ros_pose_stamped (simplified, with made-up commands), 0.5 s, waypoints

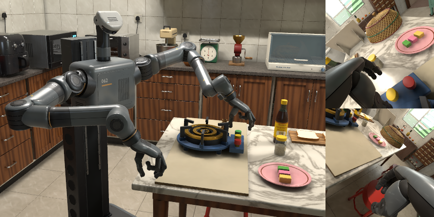R 564 -250 123, 0 0 -100, 71 70 0, 30, tips 17 23 123, 26 70 125, 6 70 124, -13 40 66. L 579 378 131, 0 -1 -100, -89 -45 0, 72, tips 17 -3 124, 28 -91 125, 6 -91 125, -13 -40 66. Base. Camera 1270 -1042 681, -61 74 -29, 77 64 2
right_pose: {position: {x: 0.5640, y: -0.2502, z: 0.1230}, orientation: {x: 0.387, y: 0.922, z: -0.002, w: 0.001}}
right_gripper: {position: 0.0302}
right_thumb: {thumb_x: 0.0166, thumb_y: 0.0233, thumb_z: 0.1232}
right_index: {index_x: 0.0256, index_y: 0.0697, index_z: 0.1249}
right_middle: {middle_x: 0.0056, middle_y: 0.0704, middle_z: 0.1244}
right_ring: {ring_x: -0.0131, ring_y: 0.0404, ring_z: 0.0664}
left_pose: {position: {x: 0.5787, y: 0.3783, z: 0.1307}, orientation: {x: 0.852, y: -0.524, z: 0.002, w: 0.003}}
left_gripper: {position: 0.0719}
left_thumb: {thumb_x: 0.0168, thumb_y: -0.0027, thumb_z: 0.1237}
left_index: {index_x: 0.0276, index_y: -0.0911, index_z: 0.1252}
left_middle: {middle_x: 0.0056, middle_y: -0.0911, middle_z: 0.1250}
left_ring: {ring_x: -0.0131, ring_y: -0.0400, ring_z: 0.0662}
base: {forward: 0.0000, left: 0.0000, turn_left: 0.000}

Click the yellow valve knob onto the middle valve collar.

right_pose: {position: {x: 0.5641, y: -0.2500, z: 0.1230}, orientation: {x: 0.387, y: 0.922, z: -0.002, w: 0.001}}
right_gripper: {position: 0.0307}
right_thumb: {thumb_x: 0.0165, thumb_y: 0.0233, thumb_z: 0.1232}
right_index: {index_x: 0.0256, index_y: 0.0696, index_z: 0.1249}
right_middle: {middle_x: 0.0056, middle_y: 0.0703, middle_z: 0.1244}
right_ring: {ring_x: -0.0133, ring_y: 0.0404, ring_z: 0.0665}
left_pose: {position: {x: 0.6219, y: 0.4547, z: 0.1877}, orientation: {x: 0.813, y: -0.583, z: 0.001, w: 0.004}}
left_gripper: {position: 0.0900}
left_thumb: {thumb_x: 0.0168, thumb_y: 0.0066, thumb_z: 0.1235}
left_index: {index_x: 0.0288, index_y: -0.0998, index_z: 0.1251}
left_middle: {middle_x: 0.0056, middle_y: -0.1000, middle_z: 0.1249}
left_ring: {ring_x: -0.0132, ring_y: -0.0401, ring_z: 0.0660}
base: {forward: 0.0001, left: 0.0000, turn_left: 0.000}
